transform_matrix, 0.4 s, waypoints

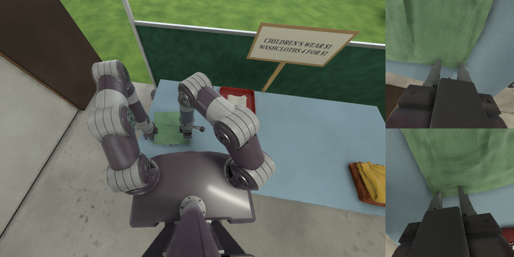R 331 20 31, 1 1 -100, 100 0 1, 42. L 327 242 33, 0 0 -100, -100 1 0, 42. Base. Camera 1 -1 844, 42 -1 -91, -3 -100 0
right matrix: 0.001 1.000 0.014 0.331 1.000 -0.002 0.005 0.020 0.005 0.014 -1.000 0.031; gripper: 0.042
left matrix: -0.011 -1.000 -0.005 0.327 -1.000 0.011 0.003 0.242 -0.003 0.005 -1.000 0.033; gripper: 0.042
base: 0.000 0.000 0.000

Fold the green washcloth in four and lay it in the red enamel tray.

right matrix: 0.002 1.000 0.013 0.400 1.000 -0.002 0.005 0.019 0.005 0.013 -1.000 0.039
left matrix: -0.011 -1.000 -0.006 0.398 -1.000 0.011 0.003 0.241 -0.003 0.006 -1.000 0.041
